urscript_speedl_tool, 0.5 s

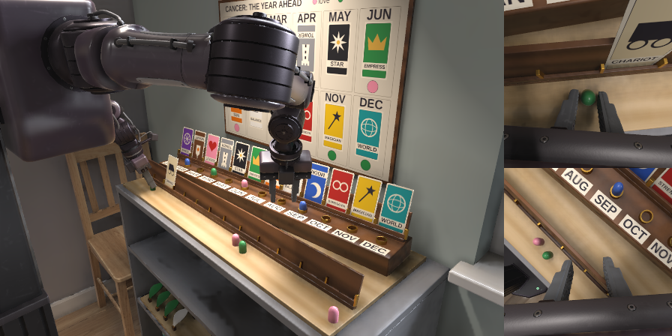R 65 373 789, 0 94 34, 100 0 0, 38. L -372 508 1206, 30 94 17, 50 0 -87, 24. Base. Camera 1428, -1 36 93, 100 2 0

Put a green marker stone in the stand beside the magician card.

speedl(in_tool([0.000, 0.000, 0.000, 0.00, 0.00, 0.00]), a=5) # right
rq_move(166) # right
speedl(in_tool([0.009, 0.000, -0.019, 0.00, 0.00, 0.00]), a=5) # left
rq_move(255) # left
set_base([0.000, 0.000, 0.000])
